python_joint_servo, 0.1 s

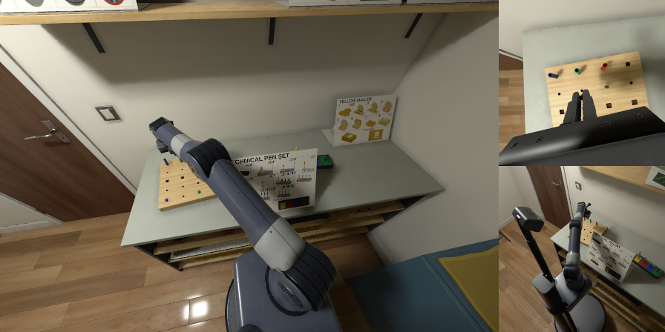R joints -36 73 24 -9 64 24, 683 412 991, 35 8 -93, 24 -97 1, 7. Torso joints 576. Base. Head -9 49. Camera 18 143 1598, 64 -11 -76, -16 -99 0
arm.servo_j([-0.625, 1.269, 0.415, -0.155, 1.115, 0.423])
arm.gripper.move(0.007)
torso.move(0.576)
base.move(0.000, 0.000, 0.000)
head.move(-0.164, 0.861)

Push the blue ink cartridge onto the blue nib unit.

arm.servo_j([-0.600, 1.174, 0.506, -0.149, 1.118, 0.404])
arm.gripper.move(0.000)
